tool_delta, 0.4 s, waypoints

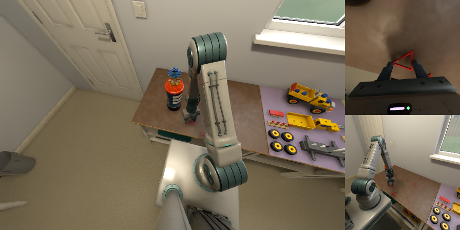R 131 767 375, 6 98 -20, 96 0 28, 56. Base. Camera 1538, 0 87 48, 100 0 0

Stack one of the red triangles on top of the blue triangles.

R487499413496499480490 B500500500
